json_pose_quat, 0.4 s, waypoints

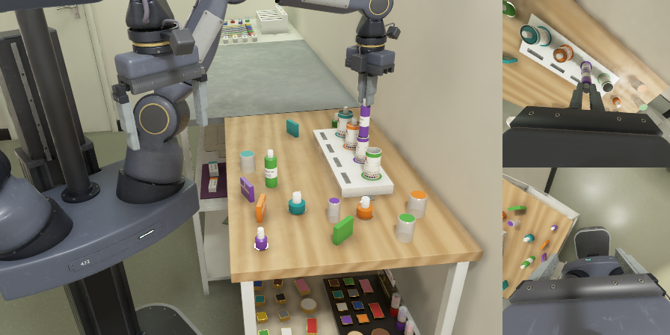R 373 56 310, 0 0 -100, 0 -100 0, 110. L 330 619 196, 0 0 -100, 99 -11 0, 12. Base. Camera 925 -224 564, -69 54 -48, 64 76 -5
{"right": {"position": [0.373, 0.056, 0.310], "rotation": [0.001, 1.000, 0.000, -0.001], "gripper": 0.110}, "left": {"position": [0.330, 0.619, 0.196], "rotation": [0.001, 0.744, 0.668, -0.001], "gripper": 0.012}, "base": [0.000, 0.000, 0.000]}

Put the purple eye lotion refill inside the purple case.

{"right": {"rotation": [0.000, 1.000, 0.000, -0.001]}, "left": {"position": [0.330, 0.619, 0.176], "gripper": 0.001}, "base": [0.000, 0.001, -0.001]}
